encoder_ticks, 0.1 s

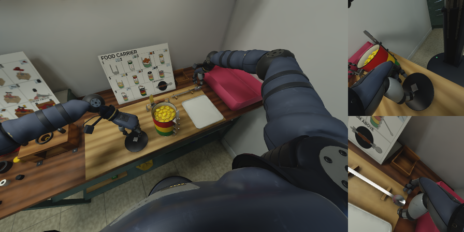R joints 89 41 -121 52 109 -40 2, 674 -394 66, -21 -2 -98, 97 8 -21, 50, tips 15 14 125, 24 79 126, 7 80 126, -10 40 66, -22 39 59. L joints 77 40 -97 99 115 -60 -64, 415 87 87, -10 3 -99, 38 92 -1, 29, tips 16 -16 125, 15 -76 125, 6 -44 74, -10 -40 66, -21 -39 60. Torso joints 778. Head -19 56. Camera 118 -23 618, 53 -18 -83, -33 -95 0
3059,2516,673,2641,3288,1592,2076,50,15,14,125,24,79,126,7,80,126,-10,40,66,-22,39,59,2925,2509,939,3180,3353,1360,1324,29,16,-16,125,15,-76,125,6,-44,74,-10,-40,66,-21,-39,60,778,1832,2684

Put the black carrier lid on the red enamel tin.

3060,2517,673,2643,3287,1593,2077,50,15,14,125,24,79,126,7,79,126,-10,40,66,-22,39,59,2909,2496,939,3154,3352,1345,1286,31,15,-16,125,15,-77,125,6,-44,75,-10,-41,65,-20,-39,59,778,1832,2684
